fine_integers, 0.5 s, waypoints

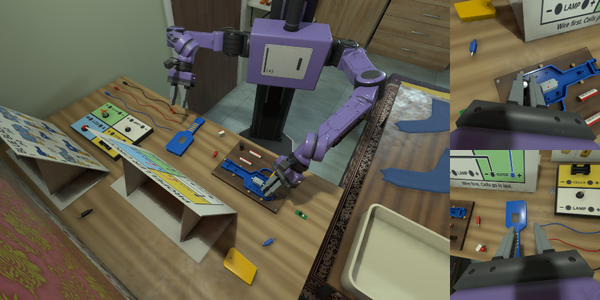R 441 -402 135, 61 -10 -79, -15 -99 0, 36. L 708 -15 44, 36 -50 -79, -81 -58 0, 13. Base. Camera 1094 -91 707, -62 -11 -78, -19 98 1
44073,-40216,13533,29135,-2227,10038,3597,70803,-1532,4417,24168,-12445,8380,1279,0,0,0

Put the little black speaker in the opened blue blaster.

44082,-40212,13536,29133,-2226,10039,3597,70829,-1553,3775,24237,-12496,8320,1034,5,1,2
